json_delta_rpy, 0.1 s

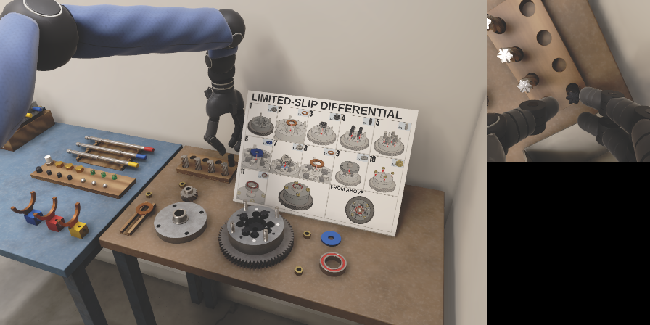R 865 -735 888, -1 0 -100, 39 -92 0, 21, tips 0 -23 177, 15 21 178, -15 21 178. Base. Camera -132 -588 1524, 81 -15 -57, -22 -97 -6

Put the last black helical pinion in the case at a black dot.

{}
